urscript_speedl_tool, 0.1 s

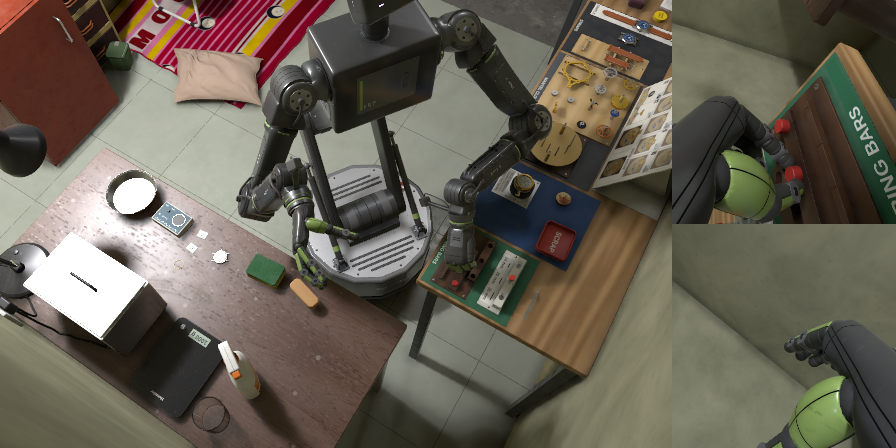R -34 1123 480, 83 7 -56, -55 -6 -83, 96, tips 15 -12 123, 21 106 124, 4 106 125, -13 107 122, -28 104 102. L 289 1512 617, 39 90 -17, 39 0 92, 4, tips 15 -33 125, 16 -59 126, 6 -44 68, -10 -40 60, -21 -39 54. Base. Camera 2338, -3 90 44, 100 3 0

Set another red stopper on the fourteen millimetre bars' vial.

speedl(in_tool([0.000, 0.000, 0.000, 0.00, 0.00, 0.00]), a=5) # right
rq_move(0) # right
set_thumb([0.000, 0.000, 0.000]) # right
set_index([0.000, 0.000, 0.000]) # right
set_middle([0.000, 0.000, 0.000]) # right
set_ring([0.000, 0.000, 0.000]) # right
set_little([0.000, 0.000, 0.000]) # right
speedl(in_tool([-0.056, 0.010, -0.073, 0.00, 0.00, 0.00]), a=5) # left
rq_move(255) # left
set_thumb([0.000, 0.000, 0.000]) # left
set_index([0.000, 0.000, 0.000]) # left
set_middle([0.000, -0.001, -0.015]) # left
set_ring([0.005, -0.009, -0.014]) # left
set_little([-0.002, 0.000, -0.009]) # left
set_base([0.000, 0.000, 0.00])
